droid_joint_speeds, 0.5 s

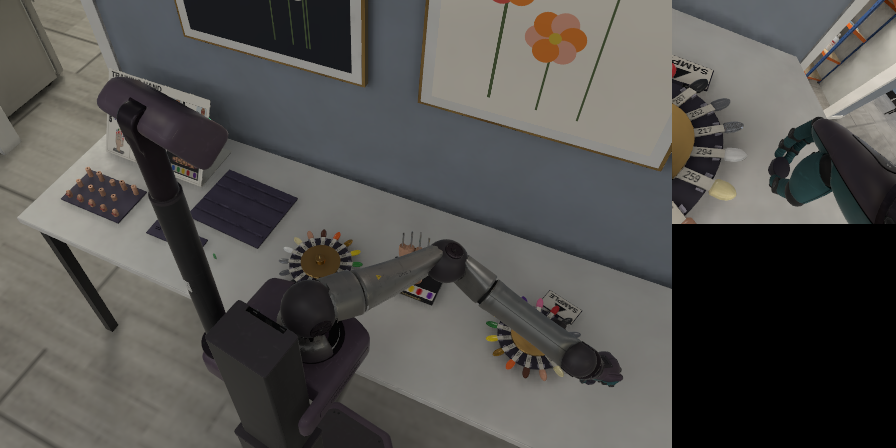R joints 27 102 -78 63 132 57 -72, 457 -546 71, 0 0 -100, 82 -58 0, 22, tips 15 27 124, 23 64 125, 6 65 125, -10 42 56, -22 42 51. Torso joints 813. Base. Camera -407 -444 1501, 50 38 -78, 57 -82 -4

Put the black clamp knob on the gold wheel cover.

[-0.23, -0.27, -0.17, 0.50, -0.08, 0.72, -0.55, 0.93, -0.002, 0.009, -0.002, -0.001, -0.005, -0.001, -0.001, -0.003, -0.001, 0.001, 0.003, -0.001, 0.000, 0.000, 0.000, 0.007, 0.000, 0.000, 0.000]
